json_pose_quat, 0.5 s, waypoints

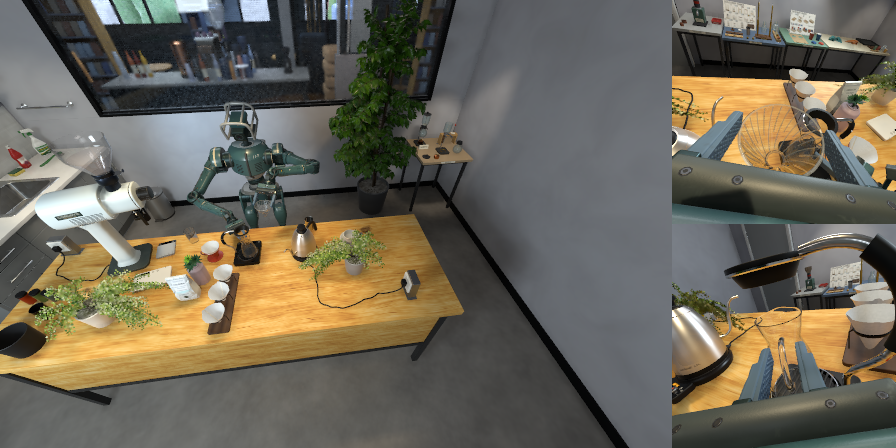R 641 -31 152, 86 50 -10, 50 -87 0, 28. L 596 133 354, 85 -30 -43, -33 -94 -1, 96. Base. Camera 1735 400 1274, -70 10 -70, 14 99 0
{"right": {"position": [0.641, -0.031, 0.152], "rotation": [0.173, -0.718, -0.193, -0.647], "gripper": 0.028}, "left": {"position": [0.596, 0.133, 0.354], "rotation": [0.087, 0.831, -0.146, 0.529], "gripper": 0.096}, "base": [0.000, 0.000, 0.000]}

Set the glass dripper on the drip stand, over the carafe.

{"right": {"position": [0.624, -0.044, 0.152], "gripper": 0.030}, "left": {"position": [0.601, 0.116, 0.358], "gripper": 0.089}}
